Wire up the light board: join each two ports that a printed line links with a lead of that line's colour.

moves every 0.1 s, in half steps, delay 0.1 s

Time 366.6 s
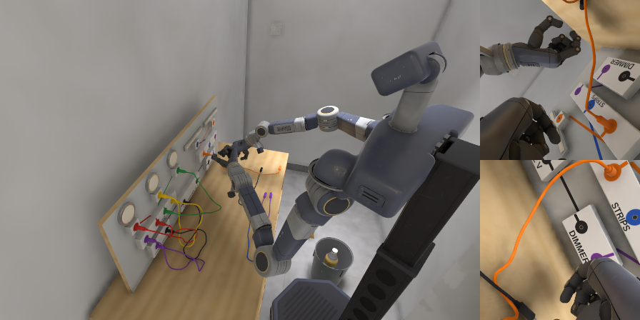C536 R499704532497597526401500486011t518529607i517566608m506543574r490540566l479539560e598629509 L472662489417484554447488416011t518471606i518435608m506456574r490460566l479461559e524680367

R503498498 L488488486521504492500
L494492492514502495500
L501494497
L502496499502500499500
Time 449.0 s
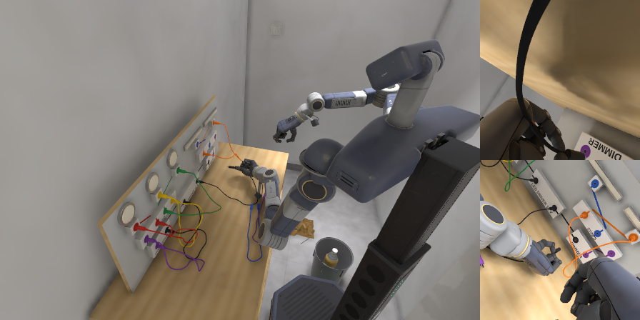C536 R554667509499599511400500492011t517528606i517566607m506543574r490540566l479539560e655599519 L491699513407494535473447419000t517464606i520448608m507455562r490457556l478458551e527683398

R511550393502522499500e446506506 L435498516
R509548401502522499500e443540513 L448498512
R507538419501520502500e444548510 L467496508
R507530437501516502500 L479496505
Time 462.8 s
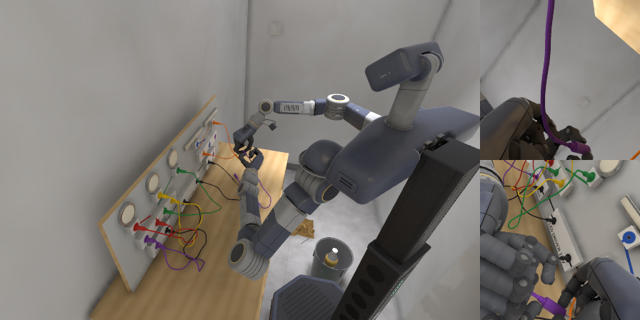C536 R504670500497600504413500451001t518535607i518557608m506545562r490543556l478542551e604615510 L508664494452481585413500451011t517472607i518434608m506457575r490460566l478461560e507665360

hold
hold
L503502501503498501500
L504506502
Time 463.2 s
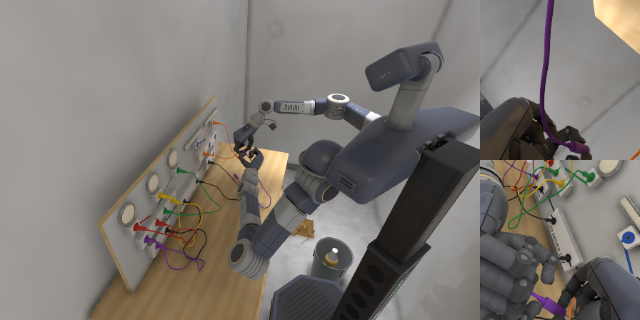C536 R504670500497600504413500451001t518535607i518557608m506545562r490543556l478542551e604615510 L508664494452481585413500451011t517472607i518434608m506457575r490460566l478461560e507665360

L504508502504498502500
L504510502504498502500t500495500i500505500
L502508503504498502500
L502504503i501505500
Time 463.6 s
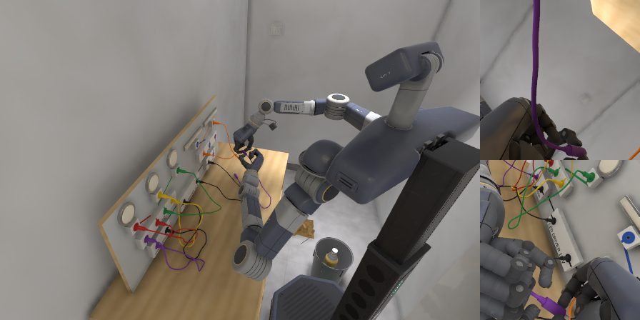C536 R504670500497600504413500451001t518535607i518557608m506545562r490543556l478542551e604615510 L508666495450478584414500449008t517470607i518437608m506457574r490460566l478461560e511669361

L503502501i501506500
Lt501499500i501506500
Lt500498499i500506499
Lt500497499i500506499
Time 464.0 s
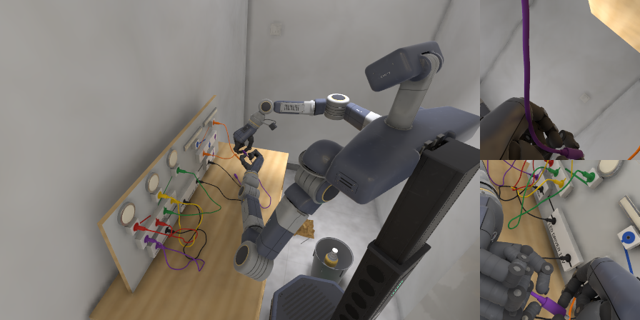C536 R504670500497600504413500451001t518535607i518557608m506545562r490543556l478542551e604615510 L508666495450477584414500449001t517466607i519444608m506457574r490460566l478461560e511669361

Lt500497500
Lt500497500
Lt500499499
Lt501495496i501506496m500500498r500500498l501500498
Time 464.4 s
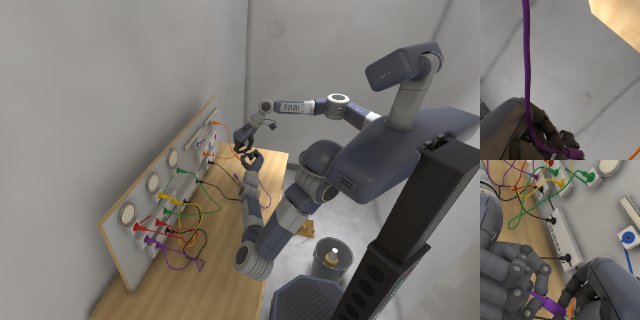C536 R504670500497600504413500451001t518535607i518557608m506545562r490543556l478542551e604615510 L508666495450477584414500449000t517464607i519446608m506457574r490460566l478461560e511669361

Lt501490494i502511493m500500497r500500497
Lt501489494i502511493m500500497l501500497
Lm500500497r500500497
Li501511493m500500497r500500497l501500497
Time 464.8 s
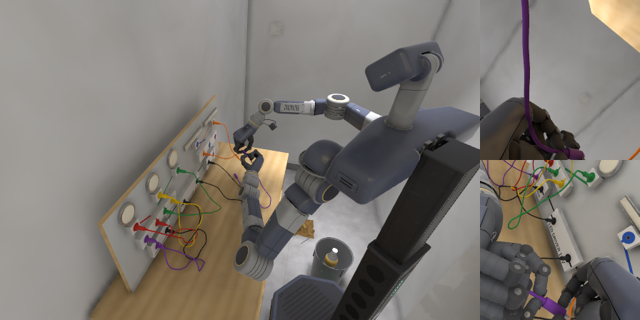C536 R504670500497600504413500451001t518535607i518557608m506545562r490543556l478542551e604615510 L508666495451477584414500449000t517464606i520447608m506457571r490460564l479461557e511669361

Lm500500497r500500497
Lm500500497r500500497l500500498
Lm500500497r500500497l500500498
Rt500505497i501494497
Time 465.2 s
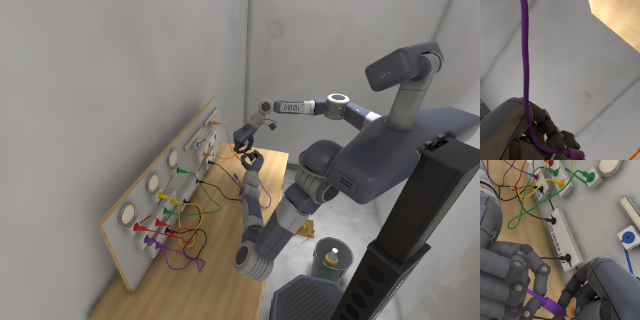C536 R504670500497600504413500451001t518535607i518557608m506545562r490543556l478542551e604615510 L508666495450477584414500449000t517464606i520447608m506457567r490460560l479461554e511669361

Rt500506497i501493496 Lm500500497r500499498l500499498
Rt501508496i502492495
Rt501506497i501494496
Rt500502499i500498499 Lm500499499r500499499l500499499
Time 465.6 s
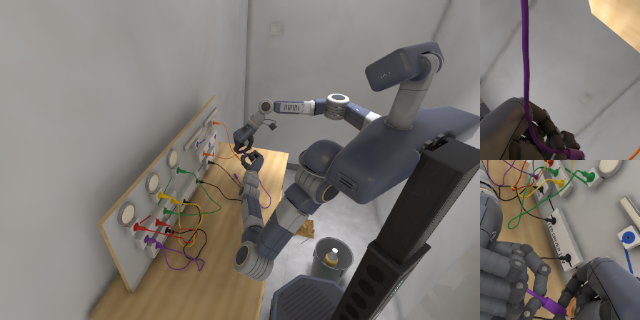C536 R504670500497600504413500451001t517535606i519557608m506545562r490543556l478542551e604615510 L508666495450477584414500449000t517464606i520447608m506457564r490459558l479460552e511669361

R503498501t500499500i500501500
Rt500497500i500502500
R503496501t500496500i500503500 Lm500499499r499499499l500499499
R501490502t500495501i499504500
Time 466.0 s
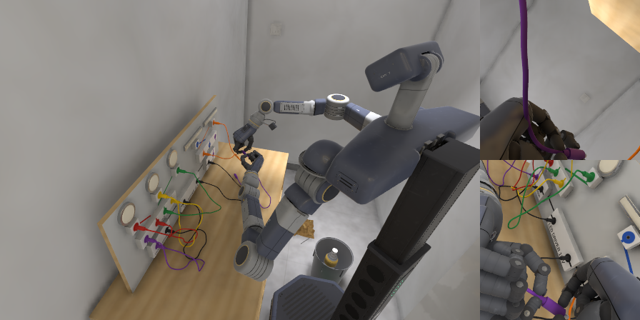C536 R504670501497600504413500451003t517534606i518559608m506545562r490543556l478542551e604615510 L508666495450477584414500449000t517464606i520448608m506456563r490459557l478459552e511669361

R502482503t500492500i499509500m500499505r500498504l500498504
R501474504t500494500m500499506r500499503l500499503
R497468507t500499500i500502500m500501507r500498507l501498506
R499472506t500502500m500500506r500499504l501500503
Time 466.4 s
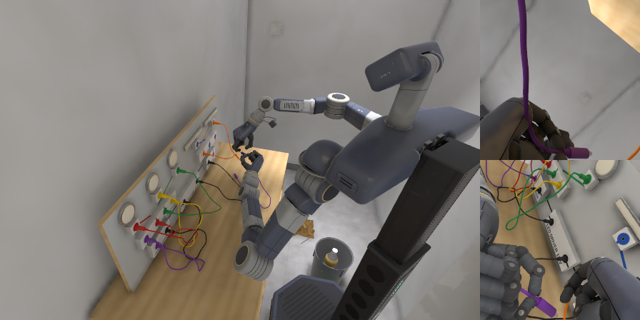C536 R503667502497600504413500451014t517526606i517567608m506544566r490542559l478540554e603613510 L508666495450477584414500449000t517464606i520448608m506455563r490458556l478458551e511669361

R503476508m500500505r500500504l500500503
R517474515500502500500m500499504r500500502l500500502
R533468526500504500500r500500502e527480515 L503498501
R554464536500508500500r500500502e552474525 L503494508499496503500
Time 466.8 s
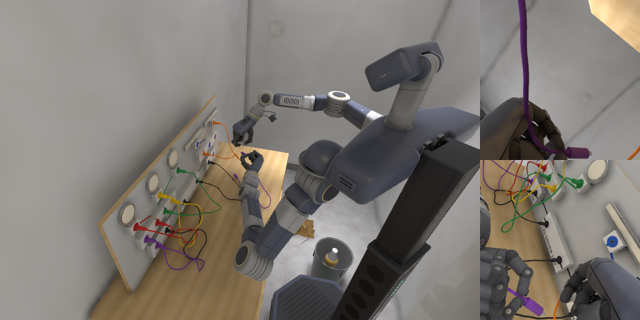C536 R505660504497600504413500452011t517528606i518566608m506544574r490541564l478540558e606610511 L508666495450477584414500449000t517464606i520448608m506455563r490458556l478458551e511669361

R572462545500510500500r500500502l501500501e572474530 L504488517495492506500
R591466551500512500500r500499501e591480532 L506476530490488510500
R603468553500512500500r500499501e595482529 L507466541485484513500
R605472553500512500500e600484521 L506462554478476518500
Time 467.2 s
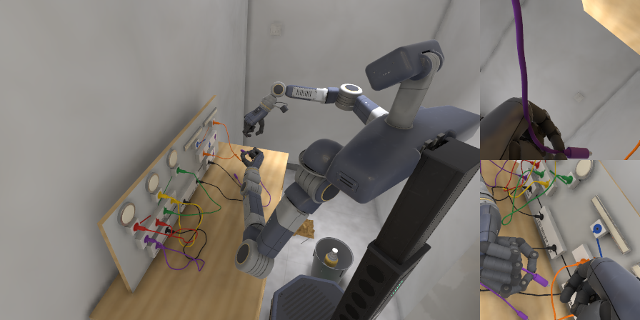C536 R521653515497600505409500459011t517528606i518566608m506543574r490541566l479540559e625604518 L508663500446478581418493443000t517464606i520448608m506455563r490458556l478458551e512672368

R601474551500512500500e594486513 L504462565473470521500
R585478541499512498500e577490505 L505476567472468519500e523530613
R566482532499510498500e557494502 L505492563471468518500e507510615
R548488523e539496500 L502512562468466517500e497492619
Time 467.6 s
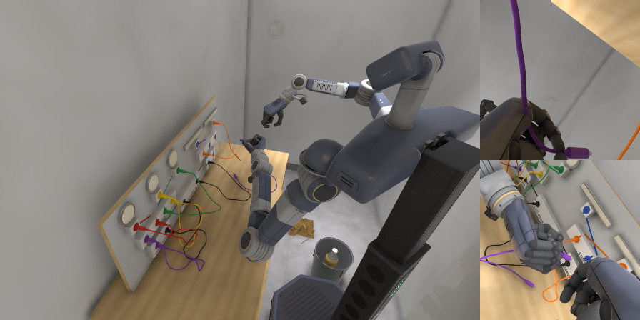C536 R539648524498600505406499466011t517528606i518565608m506543574r490540566l479540559e640602520 L508657512434484573432473432000t517464606i520448608m506455563r490458556l478458551e515677384

R532490514500504500500 L500530566465462517500e497478626
R519494506 L501546568466462514500e503468627
L500558563466464511500
L491556557471468511500
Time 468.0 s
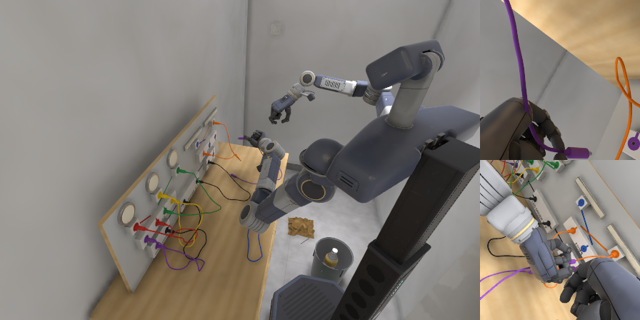C536 R547646529498600505405499470011t517528606i518565608m506543574r490540566l479540559e647601520 L507665528416493554458445427000t517464606i520448608m506455563r490458556l478458551e516671416

L479546551476474507500
L463532541481480504500
L450522533487486502500
L439512525
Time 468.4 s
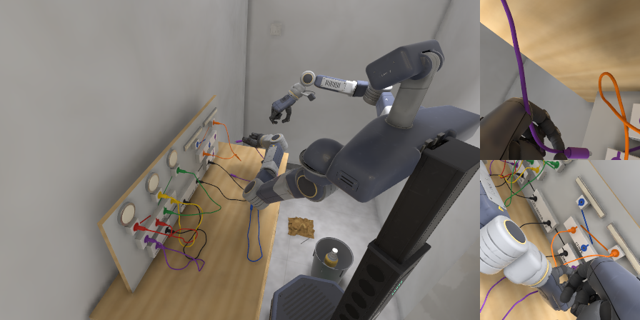C536 R547646529498600505405499470011t517528606i518565608m506543574r490540566l479540559e647601520 L502674537408496539474432432000t517464606i520448608m506455563r490458556l478458551e518665429

L435504518
L439498513500500500500
L451496510
L466498507
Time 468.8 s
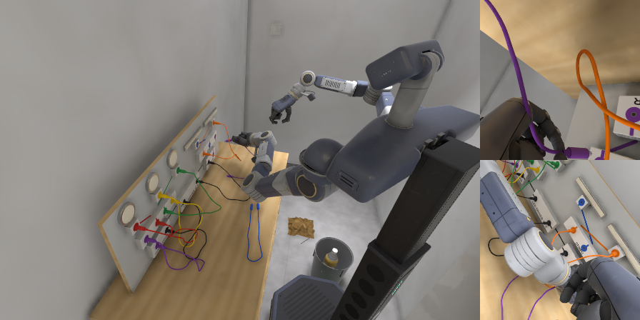C536 R547646528498600505405499470011t517528606i518565608m506543574r490540566l479540559e647601520 L489676542407497536476430433000t517464606i520448608m506455563r490458556l478458551e516661433

L478498503
L488498501
hold
hold
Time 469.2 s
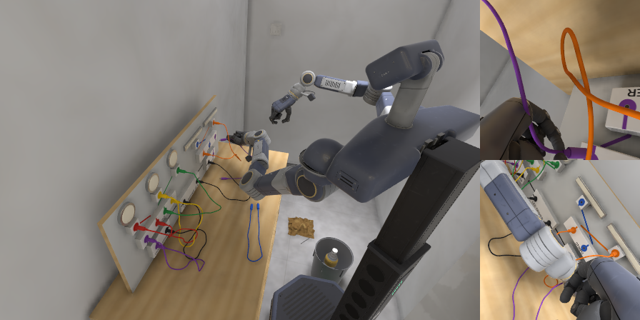C536 R547646528498600505405499470011t517528606i518565608m506543574r490540566l479540559e647601520 L483676544407497536476430433000t517464606i520448608m506455563r490458556l478458551e515659433

hold
hold
hold
R498498497 L499500496
hold
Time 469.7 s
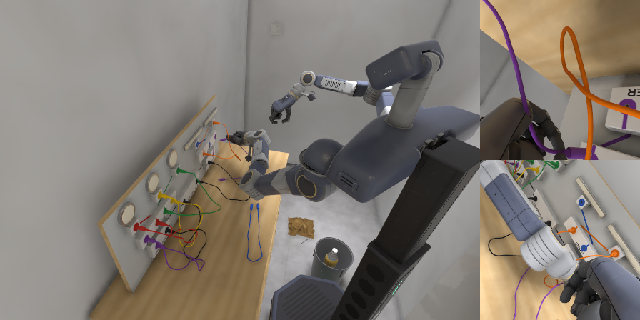C536 R547646528498600505405499470011t517528606i518565608m506543574r490540566l479540559e647601520 L483676544407497536476430433000t517464606i520448608m506455563r490458556l478458551e515659433

hold
hold
L505498497501506504500
L510498498502512510500
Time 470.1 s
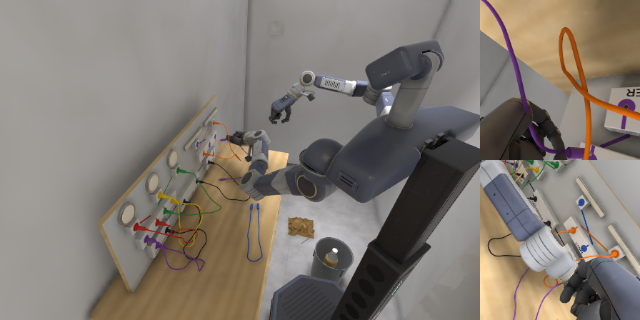C536 R547646528498600505405499470011t517528606i518565608m506543574r490540566l479540559e647601520 L483676543407497536476430433000t517464606i520448608m506455563r490458556l478458551e515659433

L517500496506518520500
L520498494508524526500
L519500492506522523500
L514498495503516515500
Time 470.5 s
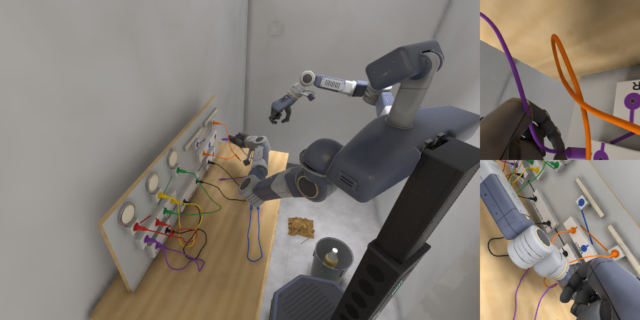C536 R547646528498600505405499470011t517528606i518565608m506543574r490540566l479540559e647601520 L486676543414483548477429433000t517464606i520448608m506455563r490458556l478458551e513663427

R501500497 L508498497503508508500
hold
hold
hold
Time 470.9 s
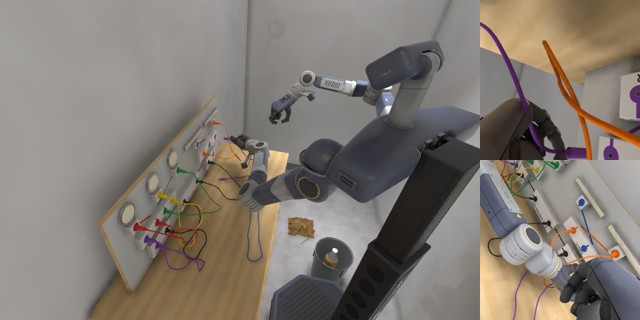C536 R547646528498600505405499470011t517528606i518565608m506543574r490540566l479540559e647601520 L488676543419476553477429433000t517464606i520448608m506455563r490458556l478458551e513665424

hold
hold
L499496498
hold
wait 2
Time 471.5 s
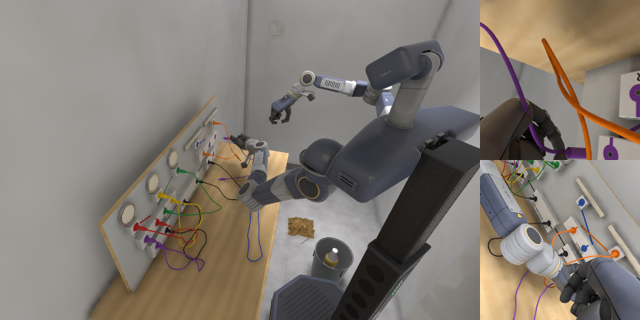C536 R547646528498600505405499470011t517528606i518565608m506543574r490540566l479540559e647601520 L488675543419476553477429433000t517464606i520448608m506455563r490458556l478458551e513665424

L496500498501502502500
L489500498501504504500
L481500501
L475500503
L473498504
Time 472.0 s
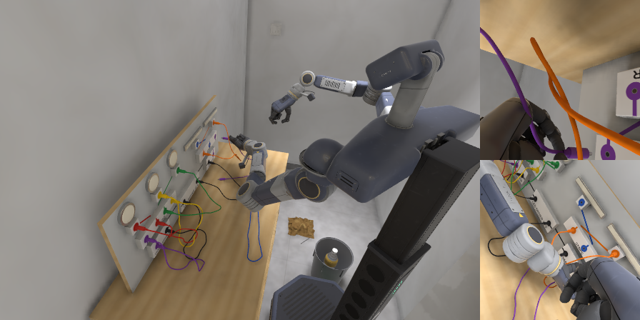C536 R547646528498600505405499470011t517528606i518565608m506543574r490540566l479540559e647601520 L486676544420474555477429434000t517464606i520448608m506455563r490458556l478458551e512664424

L473498504
L481498504
L485498503
L487498502
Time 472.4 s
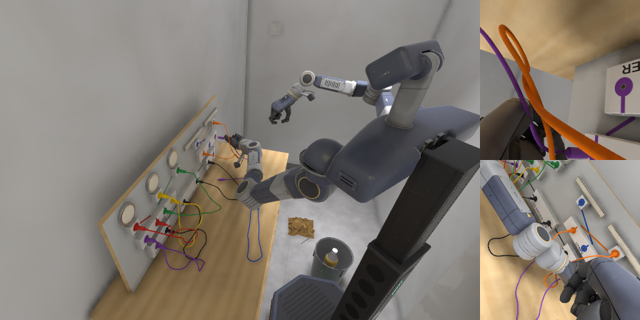C536 R547646528498600505405499470011t517528606i518565608m506543574r490540566l479540559e647601520 L480676545420475555477429434000t517464606i520448608m506455563r490458556l478458551e511663424

L486498500
L486498500
L484498499
L479498498
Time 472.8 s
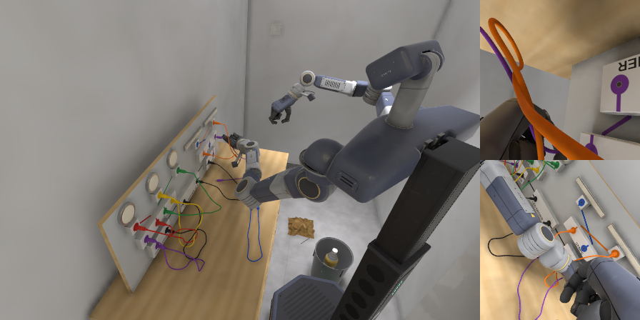C536 R547646528498600505405499470011t517528606i518565608m506543574r490540566l479540559e647601520 L478676546421475555477429434000t517464606i520448608m506455563r490458556l478458551e510662425

L472498498
L470498499
L469498497
L468496496t503492497i501508497r500499499
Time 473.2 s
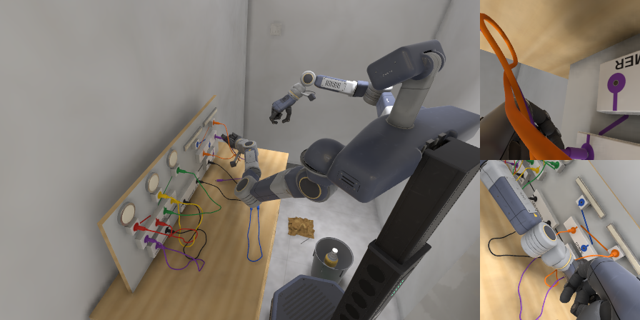C536 R547646528498600505405499470011t517528606i518565608m506543574r490540566l479540559e647601520 L476676547421475556476429434000t516461604i520451605m506455563r490458556l478458551e510661426

L462494495
L461494496
L463496496
hold
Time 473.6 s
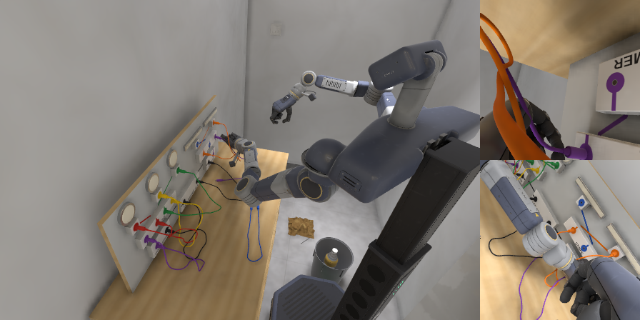C536 R548646528498600505405499470011t517528606i518565608m506543574r490540566l479540559e647601520 L476676547421475556476429434000t516461604i520450605m506455563r490457556l478458551e509661426

hold
L463494496
L461492496
L459490497
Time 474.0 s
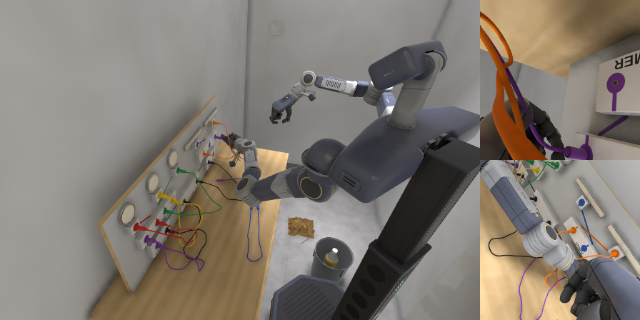C536 R547646528498600505405499470011t517528606i518565608m506543574r490540566l479540559e647601520 L476676547421475556476429434000t516461604i520450605m506455563r490457556l478458551e510661426

L456490496
L455494495
L458498492
hold
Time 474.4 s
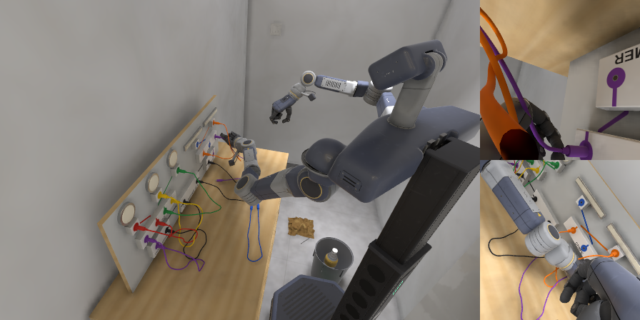C536 R547646529498600505405499470011t517528606i518565608m506543574r490540566l479540559e647601520 L475675548421475556476429434000t516461604i520450605m506455563r490457556l478458551e509660427

hold
hold
L472498491
L486500490
L496502491
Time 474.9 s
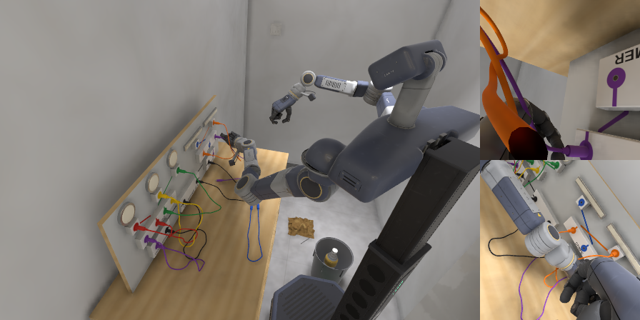C536 R547646529498600505405499470011t517528606i518565608m506543574r490540566l479540559e646601520 L475675548421475555476429434000t516461604i520451606m506455563r490457556l478458551e509660427

L503500491t503492496
L503500493t503490496i502509495
Lt503490495
Li502509494
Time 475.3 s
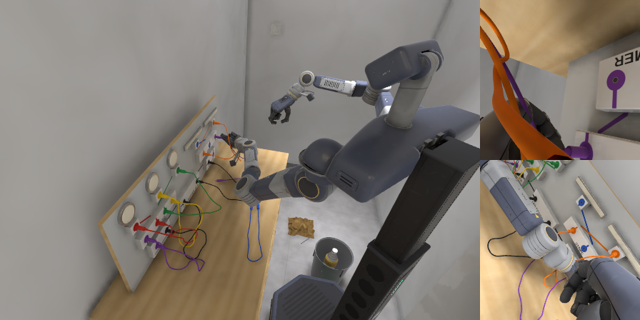C536 R546646528498600505405499469011t517528606i518565608m506543574r490540566l479540559e647601520 L476675548420475555477429434000t516460605i520451607m506455562r490457556l478458551e510661426

Lt503489494i502510493
L501500494t503490494
Lt502497498i500501497m500500502r500501502l500501501
L504500495t500511501i498484500m500501506r500502506l501502505
L505498494t500521502i497473501m500501509r500502509l501503506
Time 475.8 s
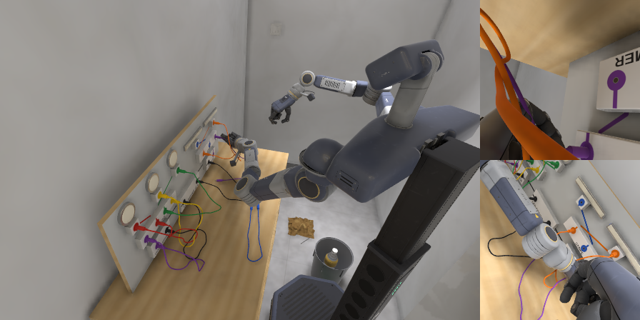C536 R547646528498600505405499470011t517528606i518565608m506543574r490540566l479540559e647601520 L476675547420475555477429434000t516460605i519450607m506455564r490458557l478459551e510661426

L505498494t499523502i497475501m500501505l501502507
L511498495t499515501m500500506r500500504
L520498494t500506499i499495500r500500502
L536498492
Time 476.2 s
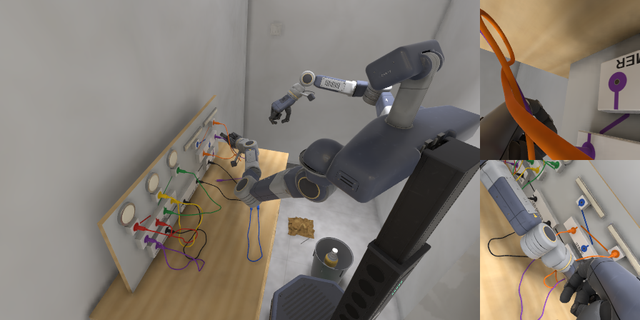C536 R547646528498600505405499470011t517528606i518565608m506543574r490540566l479540559e647601520 L478675547420475555477429434028t515483608i516424607m506456572r490459565l479461559e510662426

L552500491t501500499
L571502490e515510504
L584502488
L589498487502500499500
